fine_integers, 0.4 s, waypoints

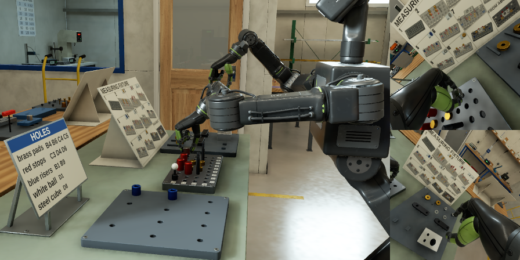R 432 -405 222, 0 0 -100, 100 9 0, 28, tips 15 17 124, 15 76 125, 6 44 75, -10 40 66, -21 39 60. L 511 -85 41, -1 1 -100, -100 -1 0, 8, tips 15 -30 124, 15 -62 125, 6 -45 63, -10 -42 56, -22 -41 51. Base. Camera 296 1172 399, 14 -96 -22, -99 -15 2
43170,-40474,22218,-21211,-23172,-91,2818,1515,1692,12437,1506,7632,12547,638,4389,7469,-983,4005,6606,-2100,3946,5965,51081,-8479,4060,-22341,22070,129,814,1539,-3021,12418,1537,-6160,12524,622,-4510,6258,-969,-4200,5602,-2168,-4135,5144,0,0,0

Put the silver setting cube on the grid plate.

43167,-40461,22225,-21211,-23171,-88,2852,1460,1672,12468,1544,7608,12539,637,4398,7475,-990,4009,6536,-2073,3948,5974,51201,-8466,3337,-22248,22158,158,0,1714,-4763,11912,1853,-4521,11902,617,-4512,6251,-980,-4183,5633,-2109,-4078,5200,3,-6,0
